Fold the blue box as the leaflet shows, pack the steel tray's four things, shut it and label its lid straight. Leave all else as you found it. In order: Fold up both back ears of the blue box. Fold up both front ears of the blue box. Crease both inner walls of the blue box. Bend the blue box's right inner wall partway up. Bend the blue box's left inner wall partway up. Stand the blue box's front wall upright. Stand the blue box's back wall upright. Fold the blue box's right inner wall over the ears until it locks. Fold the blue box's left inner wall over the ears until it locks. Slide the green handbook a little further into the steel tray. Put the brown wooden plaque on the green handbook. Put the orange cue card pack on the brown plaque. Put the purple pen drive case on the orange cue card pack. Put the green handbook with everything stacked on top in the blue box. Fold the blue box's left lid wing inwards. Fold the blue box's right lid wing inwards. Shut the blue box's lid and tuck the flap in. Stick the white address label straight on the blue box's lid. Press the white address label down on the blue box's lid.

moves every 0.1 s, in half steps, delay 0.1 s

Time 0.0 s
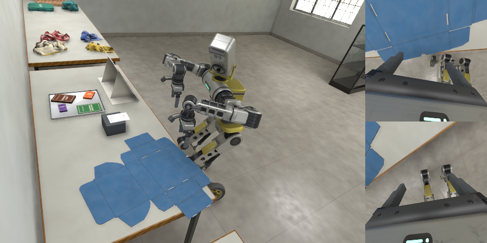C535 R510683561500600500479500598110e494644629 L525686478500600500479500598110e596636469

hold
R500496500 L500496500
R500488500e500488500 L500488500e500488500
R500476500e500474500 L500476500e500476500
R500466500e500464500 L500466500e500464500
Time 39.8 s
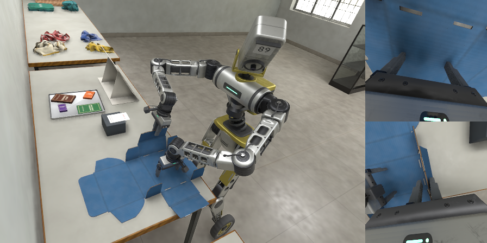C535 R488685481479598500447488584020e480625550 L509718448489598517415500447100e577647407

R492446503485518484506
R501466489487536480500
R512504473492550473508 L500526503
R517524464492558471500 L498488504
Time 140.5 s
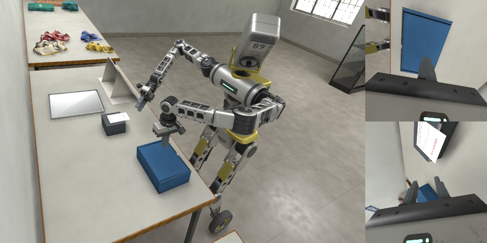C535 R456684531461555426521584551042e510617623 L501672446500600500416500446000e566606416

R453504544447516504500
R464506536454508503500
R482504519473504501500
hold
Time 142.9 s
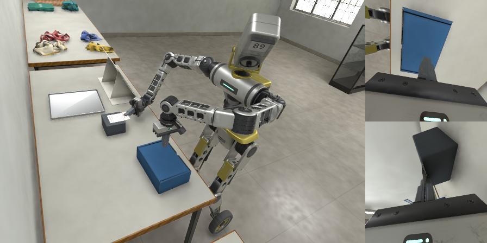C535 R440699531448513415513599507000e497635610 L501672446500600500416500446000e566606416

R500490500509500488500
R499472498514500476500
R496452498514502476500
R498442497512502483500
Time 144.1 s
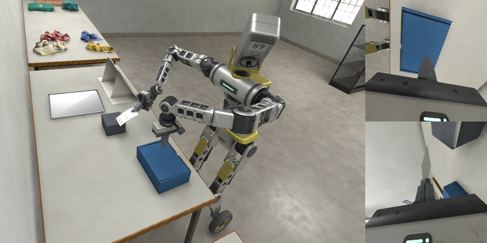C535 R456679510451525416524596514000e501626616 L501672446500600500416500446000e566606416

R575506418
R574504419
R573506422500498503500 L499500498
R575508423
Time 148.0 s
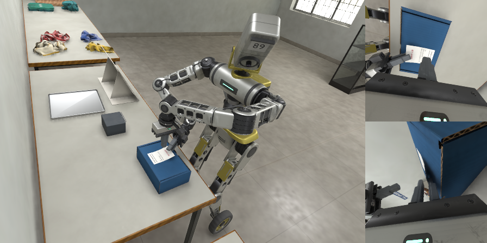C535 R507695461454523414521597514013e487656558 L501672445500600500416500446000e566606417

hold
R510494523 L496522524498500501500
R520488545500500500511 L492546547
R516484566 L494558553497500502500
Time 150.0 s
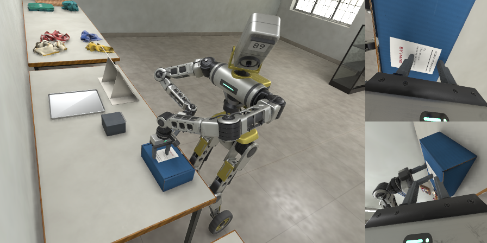C535 R509689486454523414521597515040e487650581 L498699456498600499416497446073e559620423

L506510501500500500516
hold
L506504501
L507472499
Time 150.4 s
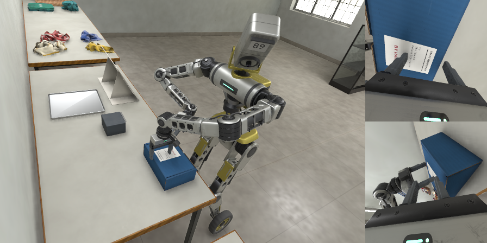C535 R509689486454523414521597514040e487650581 L498699456498600499416497446090e559620423

L506434495
L511414481
L521418468
L526422459
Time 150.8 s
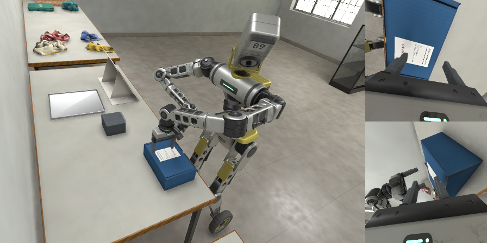C535 R509689486454523414521597514040e487650581 L501685453497600498416497446090e562614420

L525430460
L516458475
L505486491
hold
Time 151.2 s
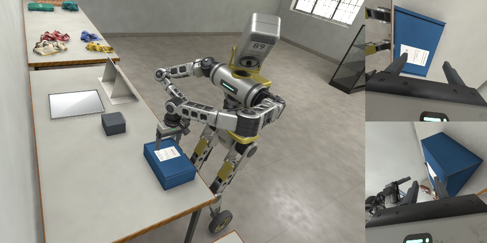C535 R509689486454523414521597514040e487650581 L505673446497600499416497446090e569607414

hold
R492498522500500500510 L512524529500502500500e492502506
R483494546500500500520 L526548556500504500472
R481492556e507460561 L533556568
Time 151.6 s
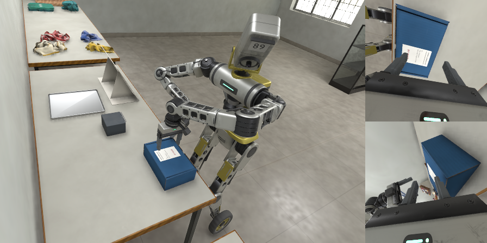C535 R508689489454523414521597515057e487649583 L507677451498600499415497447090e569606414

R482492555500500500510 L531556565500502500460
R481492553 L526558556500502500473
R482494552e533466574 L523558545500502500472
R489496531 L514556527
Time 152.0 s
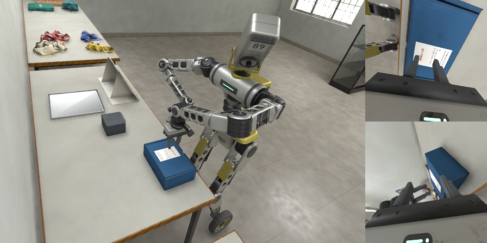C535 R504687502454523414521597515070e490640597 L513689464498600498415497448020e564611417

L505552509
R499500498 L500542500
L499528498
L500512500
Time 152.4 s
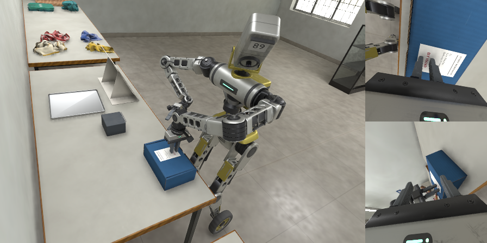C535 R503686504454523414521597515070e493638603 L514699466498600498414497448017e562617419

hold
L500510500
L500502500500500500504
L500468497
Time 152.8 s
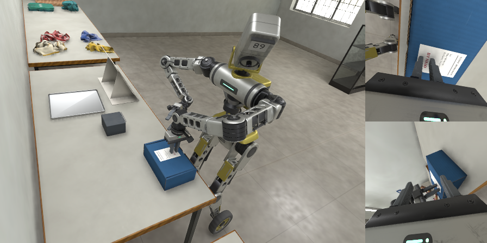C535 R503686504454523414521597515070e493638603 L514699466497600498414497448021e562618419

L501430492500500500533
L503410475
L505414458502502499539
L505418448
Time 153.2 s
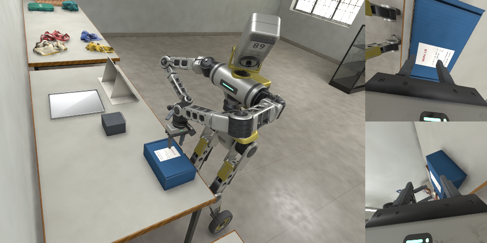C535 R503686504454523414521597515070e493638603 L515685462497600498414497448068e565611416

L506426449
L504454469e523472490
hold
L500500500
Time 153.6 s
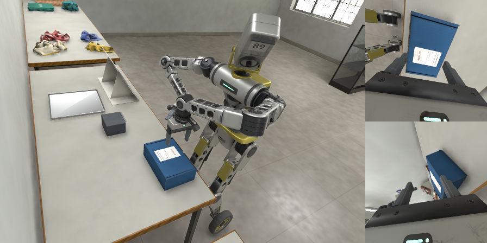C535 R503686504454523414521597515070e493638603 L516672454497600499414497449090e573603411

hold
hold
hold
hold
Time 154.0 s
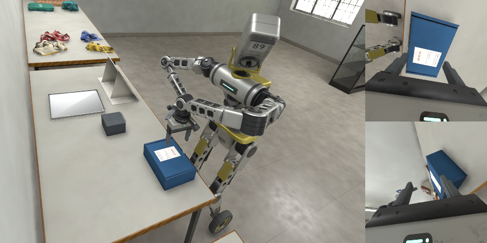C535 R503686504454523414521597515070e493638603 L516672454498600499414498449090e573603412

hold
hold
hold
hold
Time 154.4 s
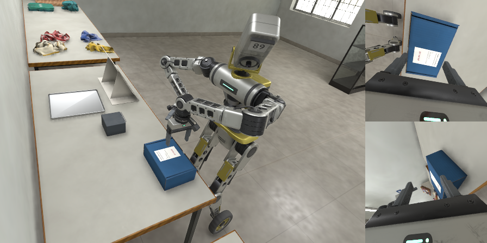C535 R503686504454523414521597515070e493638603 L516672454498600499414497449090e573603412

done
